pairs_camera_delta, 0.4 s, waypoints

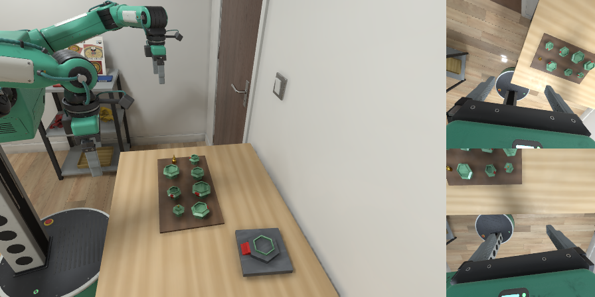R -310 19 601, -8 82 57, 39 55 -74, 110. L -259 -294 987, -8 82 57, 39 55 -74, 110. Base. Camera 706, 7 -82 -57

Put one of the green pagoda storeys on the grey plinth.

R: position x=+0 y=+1 z=+0 rotation rx=+0.0 ry=+0.0 rz=-0.1 | L: position x=+0 y=+0 z=+0 rotation rx=+0.0 ry=+0.0 rz=-0.1 | base forward=-14 left=-28 turn_left=+7.4
